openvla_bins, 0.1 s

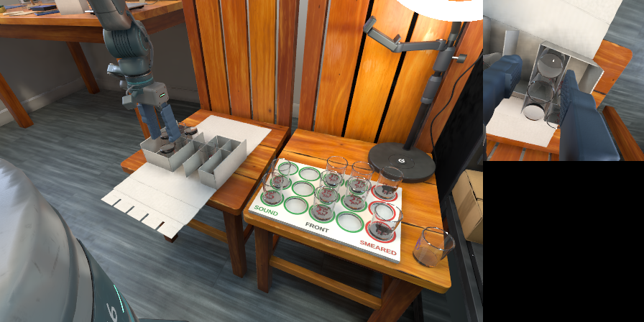R -240 -78 724, 7 79 61, -89 -23 39, 54. Base. Camera 901, -7 -78 -62

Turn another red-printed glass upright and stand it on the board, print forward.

128 128 128 128 128 128 154 128 128 128
